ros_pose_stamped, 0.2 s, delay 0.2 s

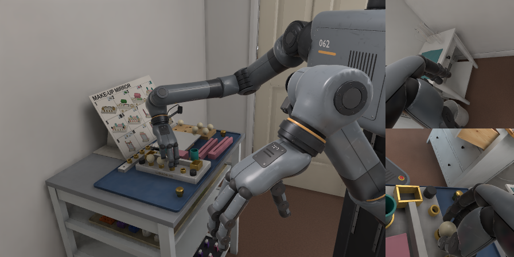R 468 -374 846, 0 -2 -100, -4 100 -2, 23, tips 16 29 123, 25 68 125, 6 67 125, -14 43 56. L 453 203 1043, 0 0 -100, -100 0 0, 96, tips 17 13 122, 29 -106 123, 6 -107 125, -18 -107 121. Camera 627 522 1346, -24 -89 -38, -96 28 -4
right_pose: {position: {x: 0.4684, y: -0.3744, z: 0.8462}, orientation: {x: 0.022, y: -1.000, z: 0.011, w: 0.002}}
right_gripper: {position: 0.0228}
right_thumb: {thumb_x: 0.0162, thumb_y: 0.0285, thumb_z: 0.1232}
right_index: {index_x: 0.0254, index_y: 0.0682, index_z: 0.1248}
right_middle: {middle_x: 0.0056, middle_y: 0.0675, middle_z: 0.1249}
right_ring: {ring_x: -0.0136, ring_y: 0.0430, ring_z: 0.0559}
left_pose: {position: {x: 0.4529, y: 0.2032, z: 1.0426}, orientation: {x: -0.707, y: 0.707, z: 0.000, w: 0.000}}
left_gripper: {position: 0.0960}
left_thumb: {thumb_x: 0.0169, thumb_y: 0.0127, thumb_z: 0.1220}
left_index: {index_x: 0.0291, index_y: -0.1060, index_z: 0.1235}
left_middle: {middle_x: 0.0056, middle_y: -0.1069, middle_z: 0.1246}
left_ring: {ring_x: -0.0180, ring_y: -0.1070, ring_z: 0.1210}

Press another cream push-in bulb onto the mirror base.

right_pose: {position: {x: 0.4682, y: -0.3741, z: 0.8520}, orientation: {x: 0.022, y: -1.000, z: 0.011, w: 0.002}}
right_gripper: {position: 0.0365}
right_thumb: {thumb_x: 0.0161, thumb_y: 0.0187, thumb_z: 0.1232}
right_index: {index_x: 0.0266, index_y: 0.0767, index_z: 0.1248}
right_middle: {middle_x: 0.0056, middle_y: 0.0759, middle_z: 0.1249}
right_ring: {ring_x: -0.0136, ring_y: 0.0410, ring_z: 0.0599}
left_pose: {position: {x: 0.4528, y: 0.2031, z: 1.0423}, orientation: {x: -0.707, y: 0.707, z: 0.000, w: 0.000}}
